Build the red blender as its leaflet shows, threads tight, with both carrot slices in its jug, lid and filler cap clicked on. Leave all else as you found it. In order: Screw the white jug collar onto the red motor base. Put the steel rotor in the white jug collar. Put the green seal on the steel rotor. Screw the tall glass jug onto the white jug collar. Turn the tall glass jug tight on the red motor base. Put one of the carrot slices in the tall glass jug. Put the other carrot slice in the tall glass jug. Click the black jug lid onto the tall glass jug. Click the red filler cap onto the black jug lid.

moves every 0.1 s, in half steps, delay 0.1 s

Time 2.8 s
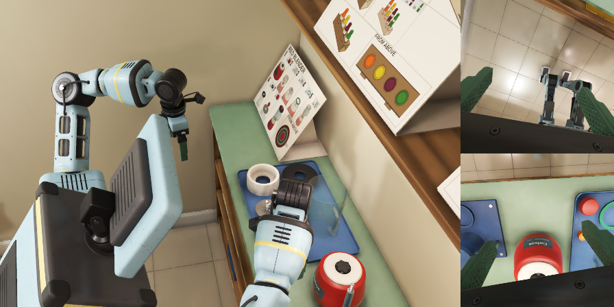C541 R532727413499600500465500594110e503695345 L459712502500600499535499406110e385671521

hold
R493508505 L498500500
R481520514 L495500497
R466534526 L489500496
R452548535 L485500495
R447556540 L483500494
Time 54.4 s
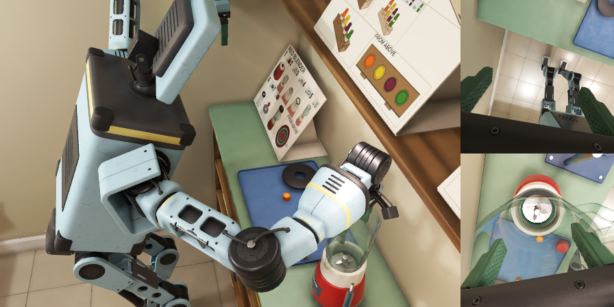C541 R570708419500600500415500448084e511673374 L489661581500600499527499404110e417619605

R500522504502604500500e497506496
R500522504502602500500e497506496
R500522502502574500500
R500522504502532498500
hold
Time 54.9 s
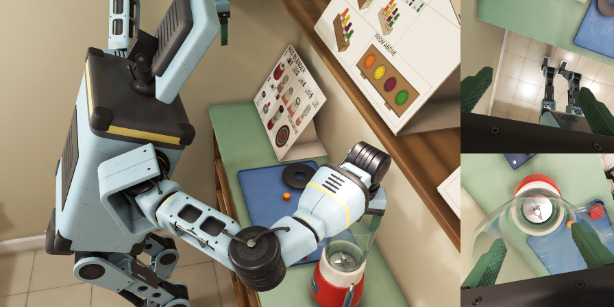C541 R570708419500600500401500516084e510673373 L489661581500600499527499404110e417619605

R506520501
R506520501500502498500
hold
R506518501
R506518501500510498500
R506518501500530498500
R506518501500542498500
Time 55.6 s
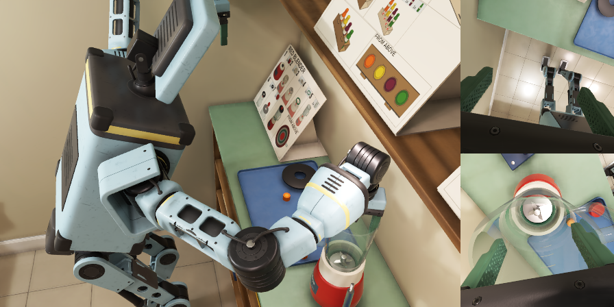C541 R570708420500600500402500518084e511673373 L489661581500600499527499404110e417619605

R506518497500532498500
hold
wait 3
R503518494
E491492
E470475
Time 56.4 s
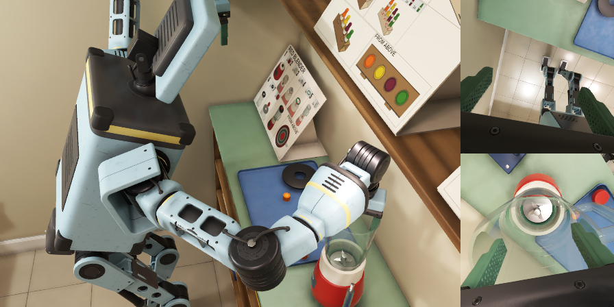C541 R570708420500600500406500534084e511673374 L489661581500600499527499404110e417619605

E449457
E443451
E457463
hold
hold
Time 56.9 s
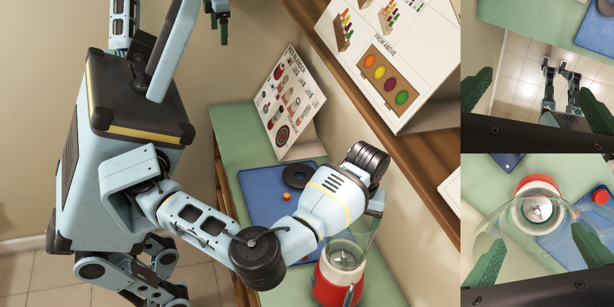C541 R570708420500600500406500535085e511673374 L489661581500600499527499404110e417619605

hold
hold
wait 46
E503503
E516518
E531535
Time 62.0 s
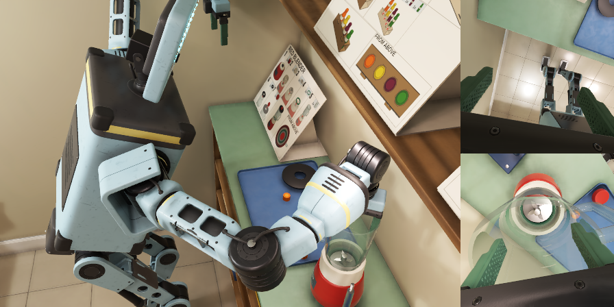C541 R570708420500600501406500535085e511673374 L489661581500600499527499404110e417619605

E537542
E528532
hold
hold
hold
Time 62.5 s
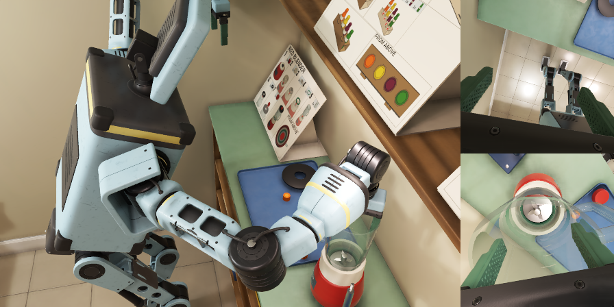C541 R570708420500600501406500535085e511673374 L489661581500600499527499404110e417619605

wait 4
R502516494
R502510494
R502502494498506500490
R502502494498506500490
R502500496500504498490
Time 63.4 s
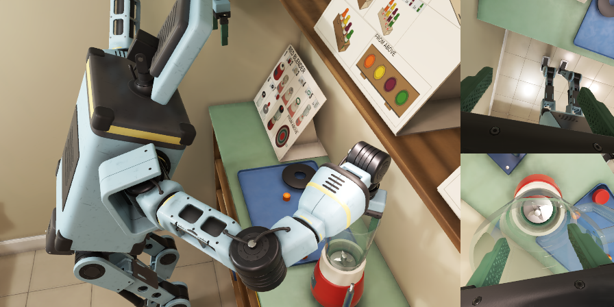C541 R570708420500600500407500536074e511673374 L490661581500600499527499404110e417619605

R500500498500504498496
R500498500500502500478
R500488500
R500472500500498500500
R500452502500496500500
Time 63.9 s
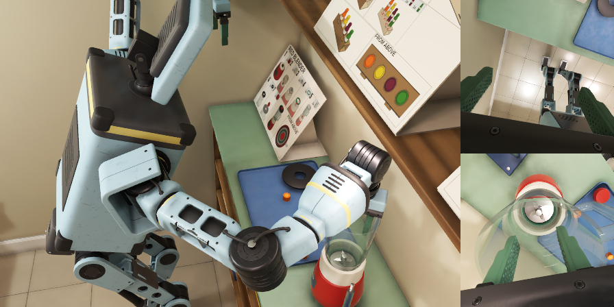C541 R570705419501600500407501537044e511672374 L490661581500600499527499404110e417619605

R500440506500492500500
R496444518500488500500e506466516
R493458532500484500500e506460518
R489472554500478500500e508462522
R482486574500474500500e513468528
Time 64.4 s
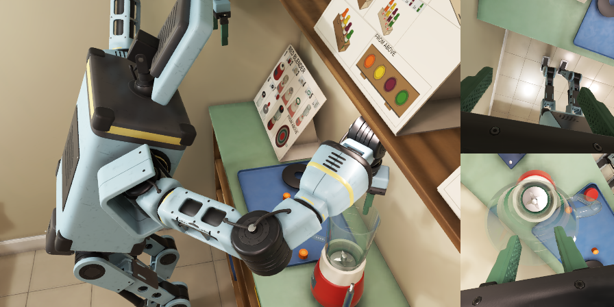C541 R569693425501600500404501527044e512665377 L490661581500600499527499404110e417619605

R476506590498470500500e521482534
R474518597500466500500
R472532597500464500500
R472544593500466500500
R472554587500466500500
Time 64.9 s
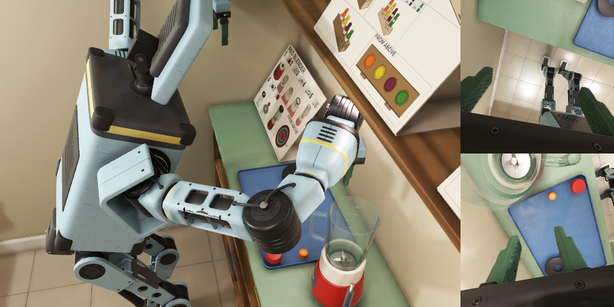C541 R561698452501600500400501494044e519662389 L490661581500600499527499404110e417619605

R474562581502466502500
R474570577500464500500
R476574572496464498500e525518543
R479576568492466496500e525514549
R481576566490468496500
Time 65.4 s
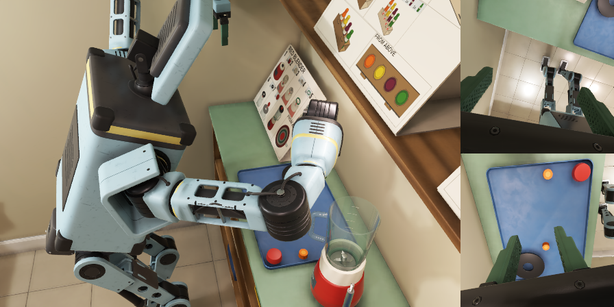C541 R554717472503600497408501462044e527666401 L490661581500600499527500404110e417619605

R481580564488472494500
R481580564486476494500
R481582562486486494500
R483582562488496492500
R483582562488500492500
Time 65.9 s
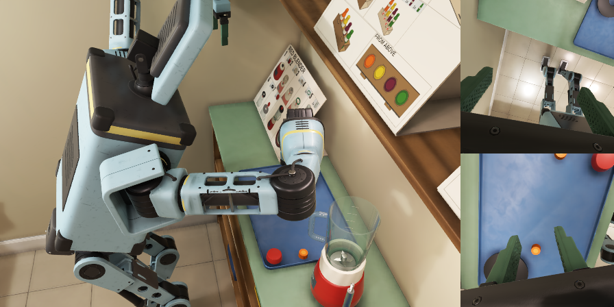C541 R549737488509599487416500446044e532672417 L490661581500600499527500404110e417619605

R485582562490500492500
R485582562492500494500
R485578560494500496500
R487568554
R489558544
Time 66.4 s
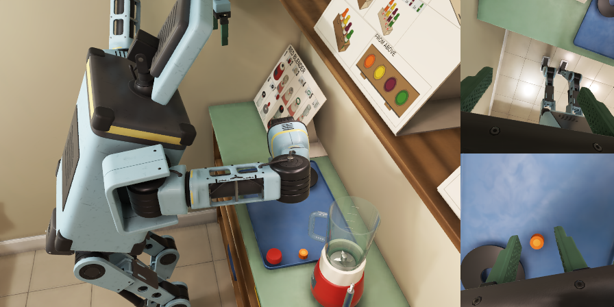C541 R545759504514597478416500446044e533684439 L490661581500600499527500404110e417619605

R491540530
R496524516
R498512508
hold
hold
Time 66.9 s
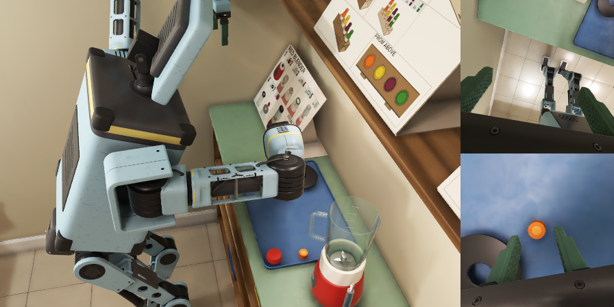C541 R543767510514597479416501446044e532690448 L490661581500600499527499404110e417619605

hold
R502506496
R504516494
R506524492
R506528492498500500500
R504524494
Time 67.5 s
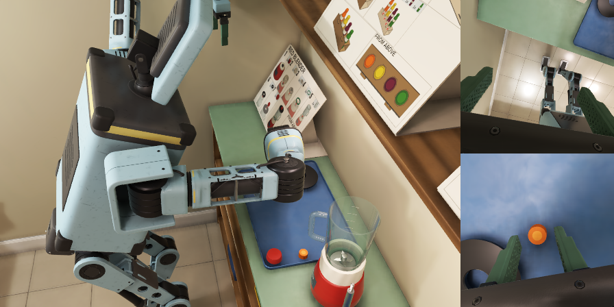C541 R544771508514597478416500446044e532693447 L490661581500600499527499404110e417619605

R502514496500500500474
R500508498
hold
hold
hold
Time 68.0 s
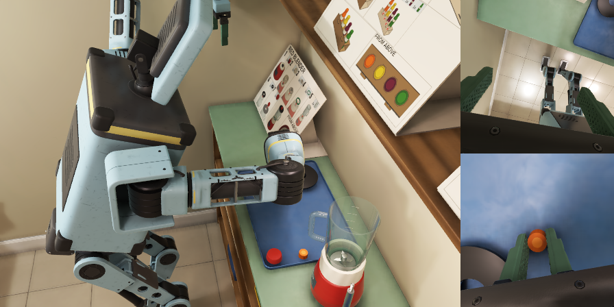C541 R545773508514597478416500446022e531694447 L490661581500600499527499404110e417619605

hold
R500502500500500500494
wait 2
R500488500
R500472500
R502444496500498500500
R504420488500496500500
R509408476500488500500
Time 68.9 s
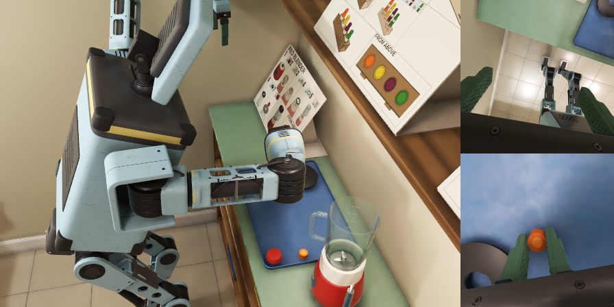C541 R545765507515597479416501445022e533688444 L490661581500600499527499404110e417619605

R513406464500480500500
R515408454502474500500
R515410448502472500500
R517412444500470500500
R517414442500468498500e488446426
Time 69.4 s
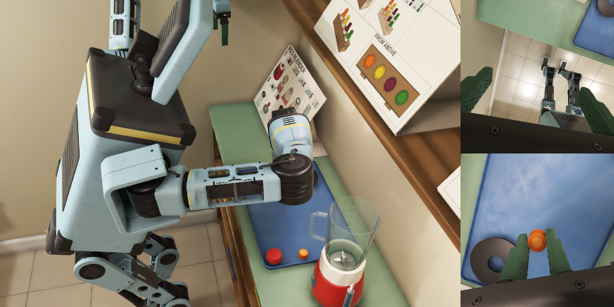C541 R548742498519597483428502430022e533676430 L490661581500600499527499404110e417619605

R517418440500468498500
R519418438500470496500
R517422436500470496500
R519418436498468496500
R519422434498468496500
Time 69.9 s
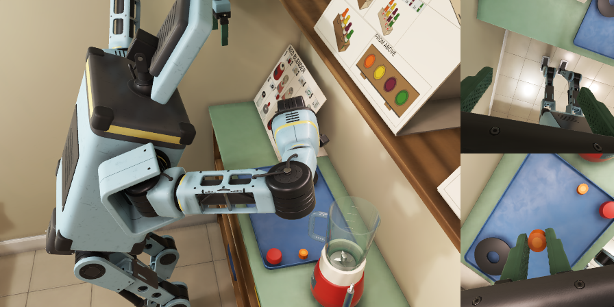C541 R553719481526596491452504412022e529664409 L490661581500600499527499404110e417619605

R519424432498470496500
R522428428498470494500
R524434424498470494500
R526442417496472494500
R528452413496476496500e457500437
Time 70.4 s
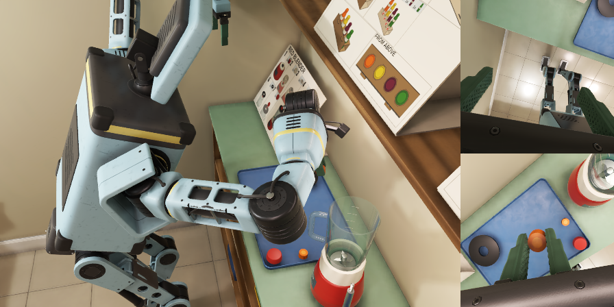C541 R559699462532595498480505402022e520661390 L490661581500600499527499404110e417619605

R530466409496484498500
R530478405498492498500
R530488403
R530496403
R526502415
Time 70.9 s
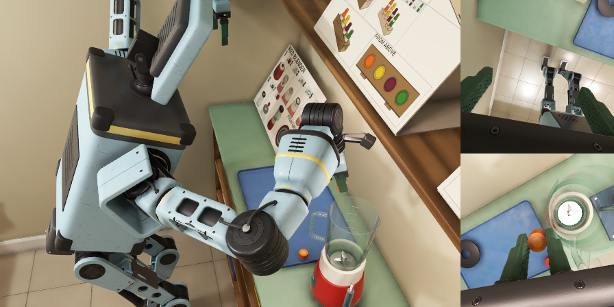C541 R568691434534594501493503400022e507665372 L490661581500600499527499404110e417619605

R521504430
R515504452
R509502472
R502502488
hold
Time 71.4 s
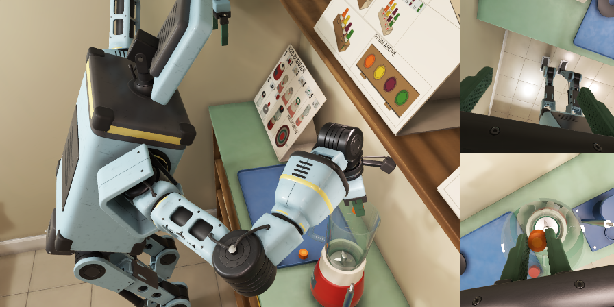C541 R573691421534594501493503400022e504668368 L490661581500600499527499404110e417619605

hold
hold
R500512500500500502500
R498524500500502506500e498496500
R494534502502506512500e502498502
